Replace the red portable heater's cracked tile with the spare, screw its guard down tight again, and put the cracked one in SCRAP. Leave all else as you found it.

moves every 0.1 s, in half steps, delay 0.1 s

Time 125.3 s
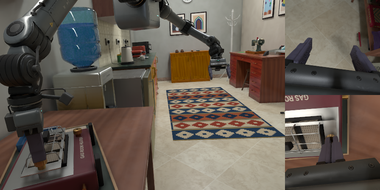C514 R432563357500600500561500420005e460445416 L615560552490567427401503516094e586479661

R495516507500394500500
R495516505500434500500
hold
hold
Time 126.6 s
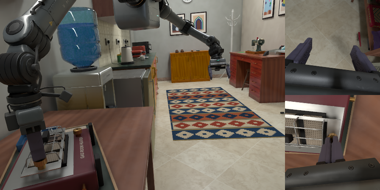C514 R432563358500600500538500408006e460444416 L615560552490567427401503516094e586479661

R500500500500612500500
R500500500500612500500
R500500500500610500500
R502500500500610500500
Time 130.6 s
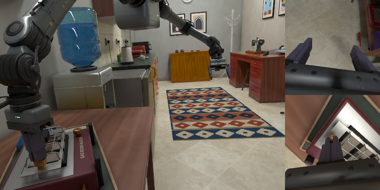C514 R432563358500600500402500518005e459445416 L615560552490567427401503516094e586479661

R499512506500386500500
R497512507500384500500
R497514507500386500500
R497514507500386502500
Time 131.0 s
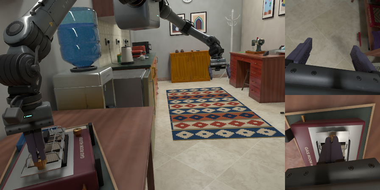C514 R432563358501600500416501446005e459445416 L615560552490567427401503516094e586479661

R497514507500386502500
R497514507500386500500
R498514509500386500500
R497514507500386500500
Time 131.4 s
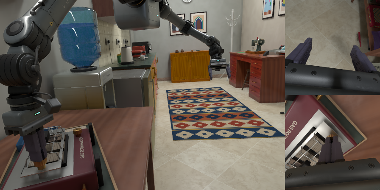C514 R432563358500600500484500401005e459445416 L615560552490567427401503516094e586479661

R497514507500386500500
R497514507500386500500
R497514507500386500500
R497514507500388502500
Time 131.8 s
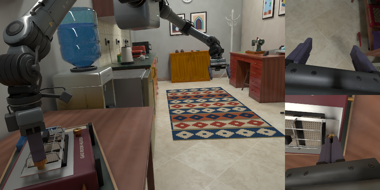C514 R432563358501600500564500423005e460445416 L615560552490567427401503516094e586479661

R497514507500420502500
R495514507500464500500
hold
R497514507
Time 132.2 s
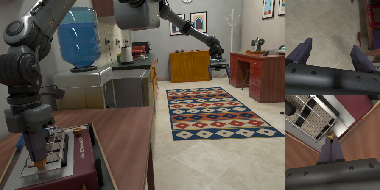C514 R432563358500600500595500469005e460445416 L615560552490567427401503516094e586479661

hold
R497508507
R499500504500500500500
R499496504500532500500
R500496500500578500500
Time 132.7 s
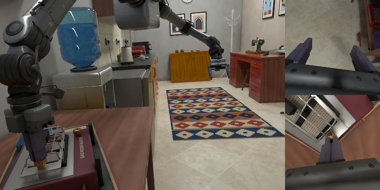C514 R432563358500600500595500469006e460444416 L615560552490567427401503516094e586479661

R502498498500604500500
R502500500500610500500
R500500500500610500500
R500500500500610500500
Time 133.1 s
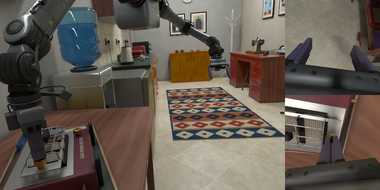C514 R432562358500600500543500410006e460443416 L615560552490567427401503516094e586479661

R500502500500612500500
R500502500500612500500
R500500500500612500500
R500500500500612500500
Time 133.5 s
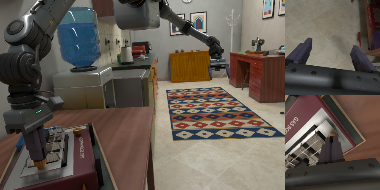C514 R432562358500600500461500408006e459443416 L615560552490567427401503516094e586479661

R500500500500610500500
R500500500500610500500
R500500500500612500500
R498500500500612500500
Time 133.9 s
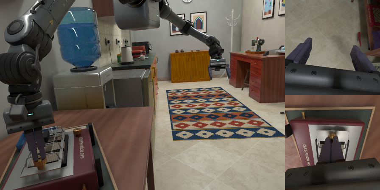C514 R432562358500600500405500468006e459443416 L615560552490567427401503516094e586479661

R500500500500610500500
R500500500500610500500
R500502500500612500500
R500502500500612500500
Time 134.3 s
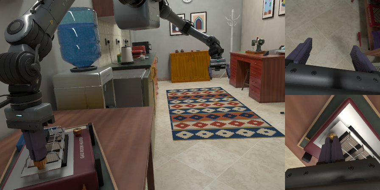C514 R432562358500600500408500540006e459443416 L615560552490567427401503516094e586479661

R500500500500612500500
R500500500500610500500
R500500500500610500500
R502500500500612500500
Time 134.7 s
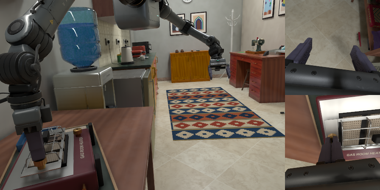C514 R432562358500600500480500598006e458443416 L615560552490567427401503516094e586479661

R500500500500612500500
R500500500500612500500
R500500500500612500500
R498500500500610500500
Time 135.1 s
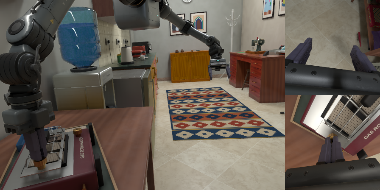C514 R432562358500600500561500580006e458443416 L615560552490567427401503516094e586479661

R500500500500610500500
R500500500500610500500
R498506500500578500500
R498512502
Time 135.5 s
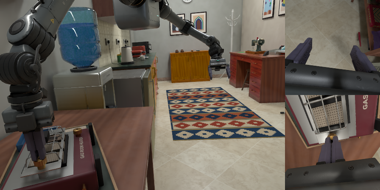C514 R432562358500600500598500518006e457443417 L615560552490567427401503516094e586479661

R501512504500478500500
R501512504500432500500
R501512504500404500500
R501512504500392500500
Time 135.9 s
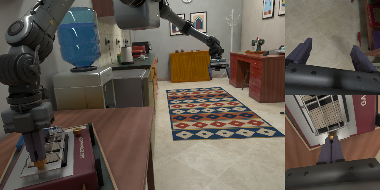C514 R431563358500600500596500528005e458444416 L615560552490567427401503516094e586479661

R501512506500388500500
R501512506500386500500
R501512506500386500500
R501512506500386500500
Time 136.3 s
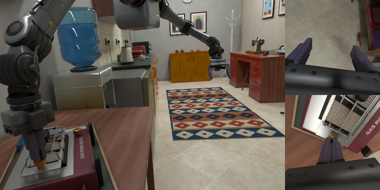C514 R432563358501600500546500589005e458444416 L615561552490567427401503516094e586479661

R501512504500384500500
R501512504500386500500
R501512506500386500500
R503512505500386500500
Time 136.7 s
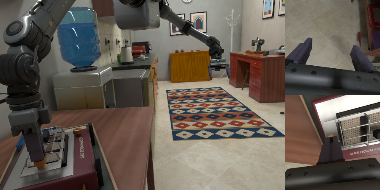C514 R431563358500600500454500589005e459444416 L614561552490567427401503516094e586479661

R503512505500386500500
R504512507500386500500
R502512508500386500500
R502512508500386500500
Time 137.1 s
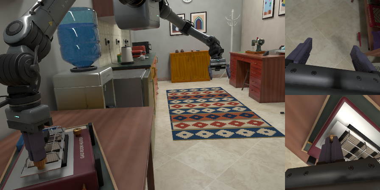C514 R431563358500600500406500534005e459444416 L615560552490567427401503516094e586479661

R500512508500386500500
R500512508500386500500
R497512507500384502500
R497514507500384502500
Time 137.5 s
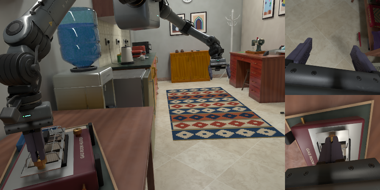C514 R432563358501600500418500443005e459444416 L615560552490567427401503516094e586479661

R497514507500386500500
R497514507500386500500
R498514509500386500500
R498514509500386500500
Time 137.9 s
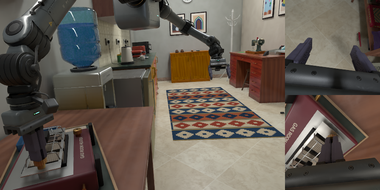C514 R432563358500600500478500402006e459445416 L615560552490567427401503516094e586479661

R498514509500386500500
R497514507500386502500
R497514507500386502500
R497514507500386500500
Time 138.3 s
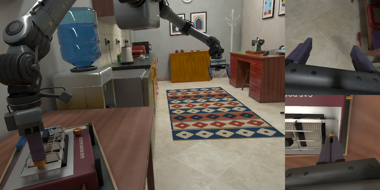C514 R432563358500600500559500419005e460444416 L615560552490567427401503516094e586479661

R497514507500408500500
R497514507500452500500
hold
hold
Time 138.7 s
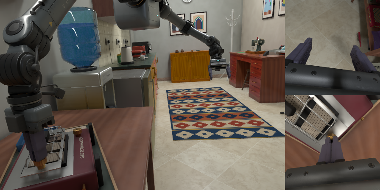C514 R432563358501600500595499468005e460445416 L615560552490567427401503516094e586479661

R497506505
R499498504500506502500
R498496502500546502500
R500496498500588500500
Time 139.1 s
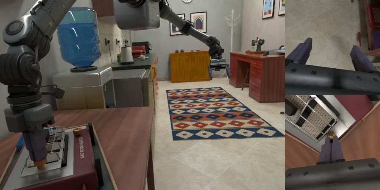C514 R432563358500600500594500467006e460444416 L614560552490567427401503516094e586479661

R500500498500606500500
R502500500500610500500
R500500502500612500500
R500500500500612500500
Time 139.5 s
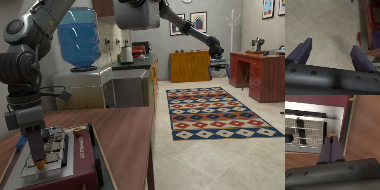C514 R432562358500600500547500412006e460444416 L615560552490567427401503516094e586479661

R500500500500610500500
R500500500500612500500
R498500500500612500500
R500502500500612500500
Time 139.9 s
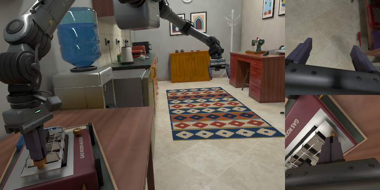C514 R432562358500600500455500411006e459443416 L615560552490567427401503516094e586479661

R500502500500610500500
R500500500500610500500
R500500500500612502500
R500500500500612502500
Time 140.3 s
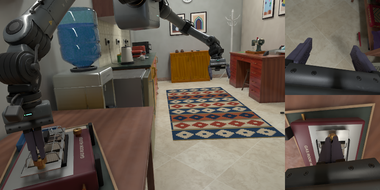C514 R432562358501600500407501464006e459444416 L615560552490567427401503516094e586479661

R500500500500610500500
R500500500500610500500
R500500500500612500500
R502500500500612500500
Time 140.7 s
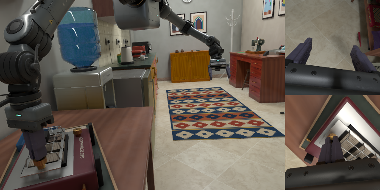C514 R432562358500600500417500555006e459443416 L614560552490567427401503516094e586479661

R500500500500612500500
R500500500500612500500
R498500500500610500500
R500500500500610500500
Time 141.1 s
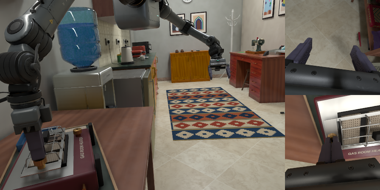C514 R432562358500600500476500597006e458443416 L615560552490567427401503516094e586479661

R500500500500612500500e491500504 Le500500500
R500500500500612500500
R502502500500614500500
R498500500502612500500
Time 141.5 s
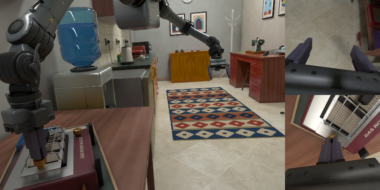C514 R432562358500600500557500582006e457442417 L615560552490567427401503516094e586479661

R500500500502610500500
R500502500500602500500
R500508502500564500500
R499514504500516500500
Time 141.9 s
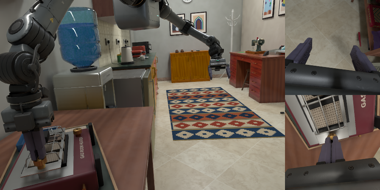C514 R432562358500600500600500508006e456443417 L615560552490567427401503516094e586479661

R498512502500464500500
R501512504500424500500
R501512504500402500500
R501512504498390500500
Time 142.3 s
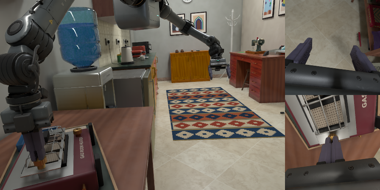C514 R431563358501600500595499532005e457444417 L615560552490567427401503516094e586479661

R503512505498384500500
R501512506500382502500
R502512508500382500500
R502512508500384500500
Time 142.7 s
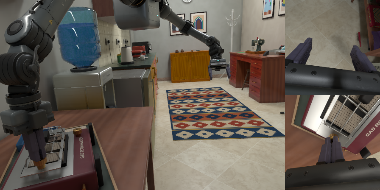C514 R431563358500600500529500596006e458444416 L615561552490567427401503516094e586479661

R500512508500384502500
R500512508500382500500
R500512508500384500500
R500512508500384502500
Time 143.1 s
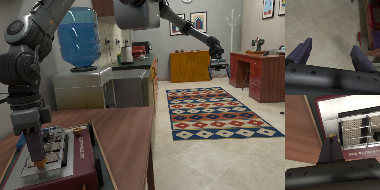C514 R432563358501600500456500590005e458444416 L615560552490567427401503516094e586479661

R497514507500384500500
R497512507500384500500
R499514506500384500500
R499514506500384500500
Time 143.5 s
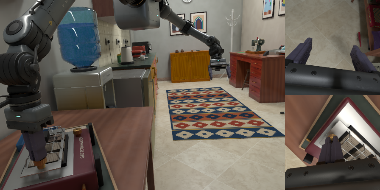C514 R432563358500600500401500515005e459444416 L615560552490567427401503516094e586479661

R499514506500382500500
R499514506500384500500
R499514506500414500500
R499514506500460500500
